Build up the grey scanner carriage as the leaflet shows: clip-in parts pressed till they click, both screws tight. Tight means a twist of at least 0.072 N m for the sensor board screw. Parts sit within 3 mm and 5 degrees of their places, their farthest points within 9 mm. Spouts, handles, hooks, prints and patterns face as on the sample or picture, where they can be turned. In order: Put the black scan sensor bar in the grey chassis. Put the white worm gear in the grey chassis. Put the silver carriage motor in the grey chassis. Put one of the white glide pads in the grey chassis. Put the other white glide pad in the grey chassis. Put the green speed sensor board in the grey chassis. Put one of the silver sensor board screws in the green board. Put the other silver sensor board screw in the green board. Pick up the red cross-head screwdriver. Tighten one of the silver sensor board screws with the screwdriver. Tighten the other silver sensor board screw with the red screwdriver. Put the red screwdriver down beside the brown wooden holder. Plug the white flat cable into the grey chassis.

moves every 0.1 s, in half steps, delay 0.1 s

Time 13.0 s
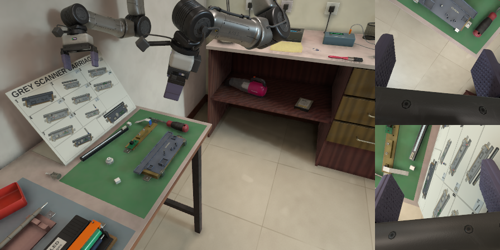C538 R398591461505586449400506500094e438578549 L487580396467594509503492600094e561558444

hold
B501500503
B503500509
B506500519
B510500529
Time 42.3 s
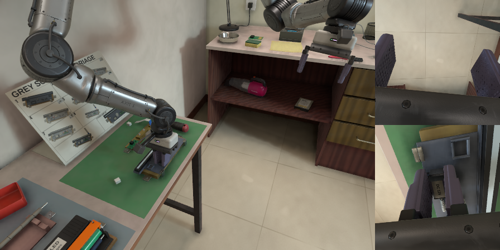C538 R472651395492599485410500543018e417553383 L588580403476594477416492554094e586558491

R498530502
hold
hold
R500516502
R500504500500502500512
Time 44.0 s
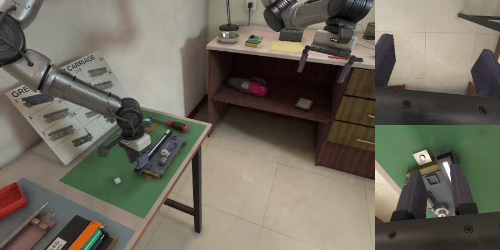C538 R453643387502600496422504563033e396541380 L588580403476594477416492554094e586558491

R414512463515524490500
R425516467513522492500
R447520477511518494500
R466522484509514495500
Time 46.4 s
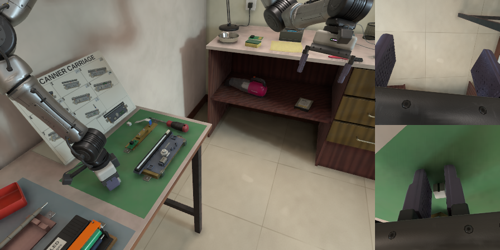C538 R433658379511599509438500578015e391539382 L588580403476594477416492554094e586558491

hold
hold
R500490500498498500500
R500476498494494499500
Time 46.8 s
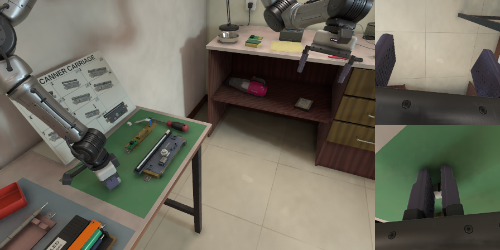C538 R433657379511599508438500578012e391539382 L588580403476594477416492554094e586558491

R500472498483484494500
R501478496469472492500e454498534
R504484497457462492500e449514555
R504486497449458493500e448520565
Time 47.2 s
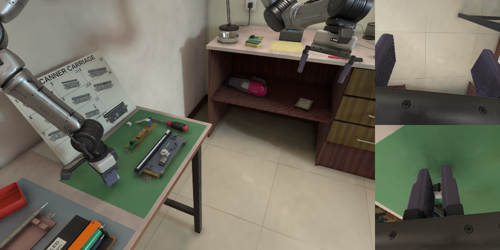C538 R433652378514599494427515567012e384537384 L588580403476594477416492554094e586558491

R506486497445456495500
R506486499443458499500
R508486501442460504500
R509488505441460508500
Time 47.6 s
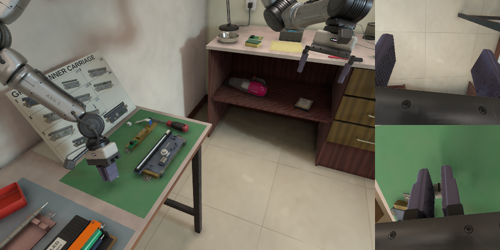C538 R434649378523590462412535531012e376541397 L588580403476594477416492554094e586558491

R509490505439462512500
R509492507440466516500
R507494507440468518500
R507496507438472522500
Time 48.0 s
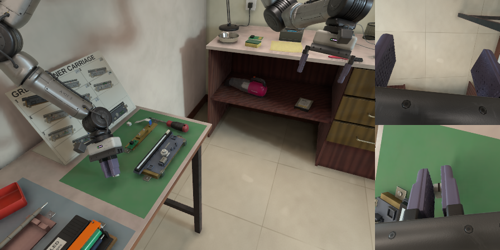C538 R436647379528570434405530492012e375547407 L588580403476594477416492554094e586558491

R507498507441476524500
R507502505445480523500
R502510502456486520500
R502526500477494511500
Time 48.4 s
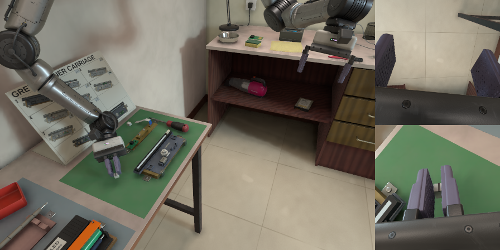C538 R437647380531543415405505468012e380556414 L588580403476594477416492554094e586558491

R502530500
R500518500
R498504500500500500500
hold
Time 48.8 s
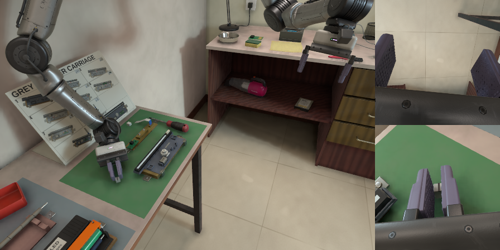C538 R437652380531539413406500466012e386561417 L588580403476594477416492554094e586558491

hold
R500500500500500500519
hold
hold
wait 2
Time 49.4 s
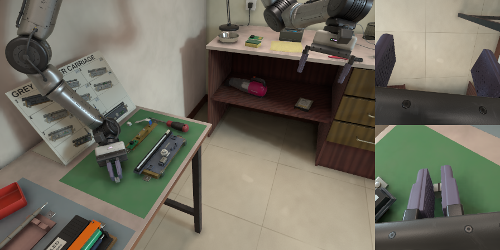C538 R437652380531539413406500466013e386561417 L588580403476594477416492554094e586558491

hold
hold
hold
R500500500504500501500
R502502498513500504500
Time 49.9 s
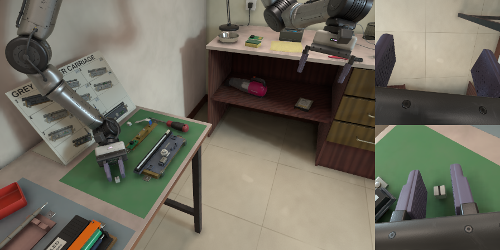C538 R437652380531539413406500466031e386560417 L588580403476594477416492554094e586558491

R499502496521500509500
R499504496528500511500
R500504498534500512500
R502506500538500515500e485472462
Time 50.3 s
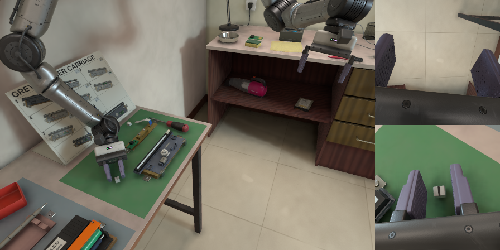C538 R437652379528552420406500466031e383557414 L588580403476594477416492554094e586558491

R502506498538500515500
R502506498536500513500
R502506500530500510500
R502506500521500507500
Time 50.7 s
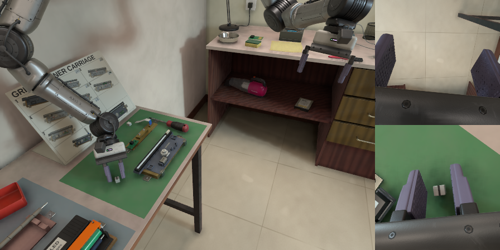C538 R437653379522574437406500466031e380552406 L588580403476594477416492554094e586558491

R500504500515500504500
hold
R498500498502500502500
hold
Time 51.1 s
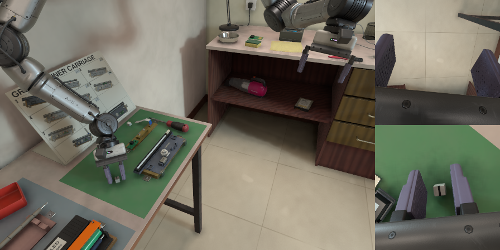C538 R437654379520582446406500466031e380550403 L588580403476594477416492554094e586558491

hold
R500500500500500500468
hold
hold
hold
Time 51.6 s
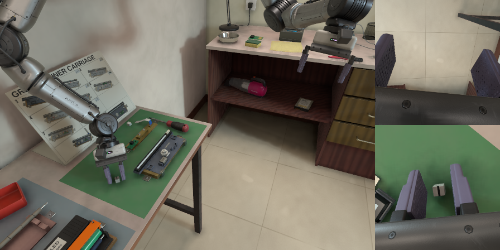C538 R437654379519582446406500466031e380550403 L588580403476594477416492554094e586558491

hold
hold
hold
hold
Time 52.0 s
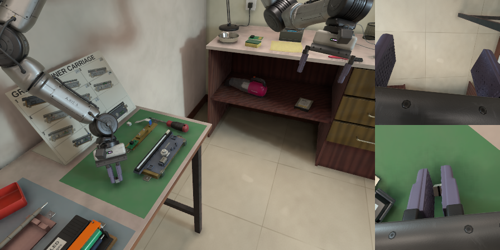C538 R437654379519582446406500466012e380550403 L588580403476594477416492554094e586558491

R502490502500498500500
R502470502502494500500
R515454506502482502500
R540446515504460503500
R568454527504444501500
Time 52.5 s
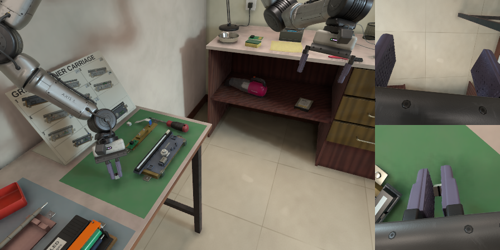C538 R438649380522583448408500461012e378546401 L588580403476594477416492554094e586558491

R587470535502436500500
R592488540500436498500
R588502537500440498500
R568514529499452496500
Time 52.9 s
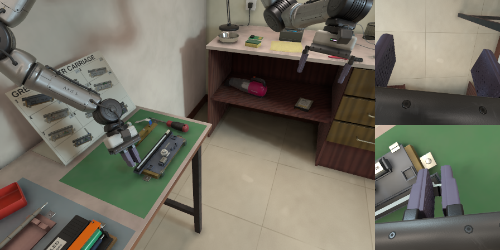C538 R455642386541583463434500425012e381543394 L588580403476594477416492554094e586558491

R543522519497466496500
R520522512498480498500
R506514503
hold
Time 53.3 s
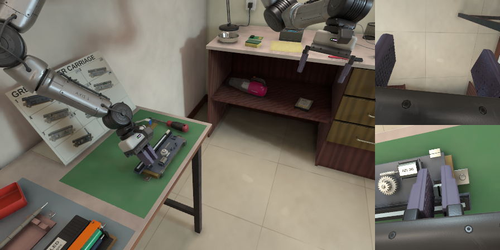C538 R465646391551582474456499410012e388547392 L588580403476594477416492554094e586558491

R500500500
hold
R500502500
R500506500502500498500
R500510500
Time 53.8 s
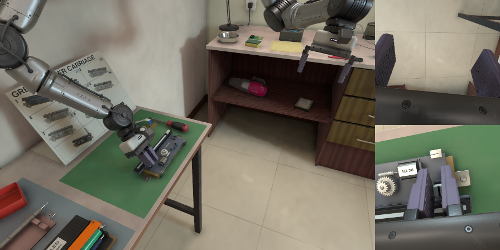C538 R466646391551582475456500410012e388547392 L588580403476594477416492554094e586558491

R500510500
R500508500
R500506500
R500506500
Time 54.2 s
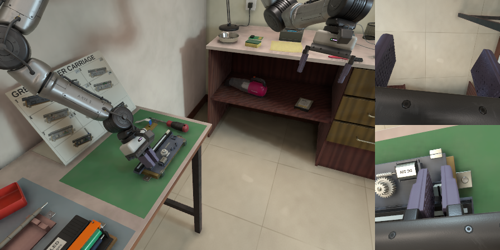C538 R466648391552582475456501410012e389549393 L588580403476594477416492554094e586558491

R500504500
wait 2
R500504500
R500510500
R500516502
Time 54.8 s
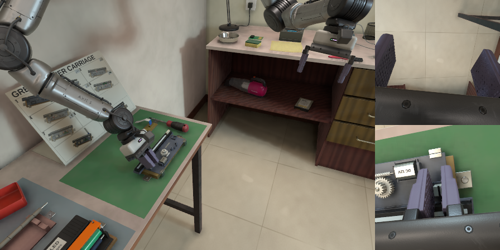C538 R466649391552582475456501410012e389549393 L588580403476594477416492554094e586558491

R498524502
hold
hold
hold
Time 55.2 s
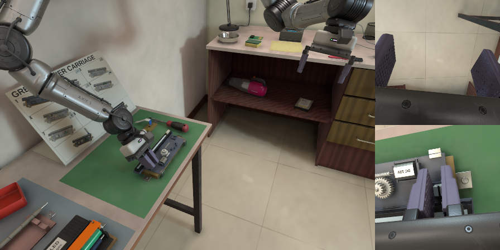C538 R466649391553581475457501410012e389549394 L588580403476594477416492554094e586558491

R500512502
R500504502500500502511
R500502502
hold
hold
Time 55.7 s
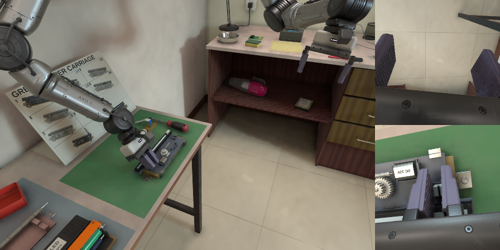C538 R466649391552582475457500410012e389549393 L588580403476594477416492554094e586558491

hold
R500500500
R500496500500502500500
R498480502504506499500
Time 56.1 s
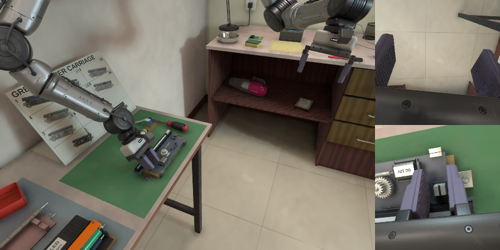C538 R466650391552582475457500410023e389549393 L588580403476594477416492554094e586558491

R495466509512514500500
R485468524527534505500
R477478541541552507500
R471488556547564508500
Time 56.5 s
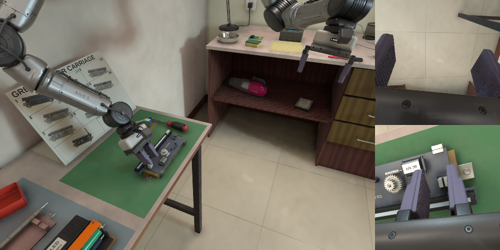C538 R464644393548585477446508417023e387546391 L588580403476594477416492554094e586558491

R468494561546568510509
R466498563542572515500
R468498561541574517500
R468500561537574517500
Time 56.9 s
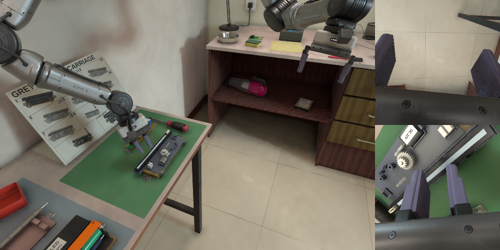C538 R458642405532594487412524458023e383546394 L588580403476594477416492554094e586558491

R468500561533576520500
R468500563529576520500
R468502561525576523500
R466502561521578525500
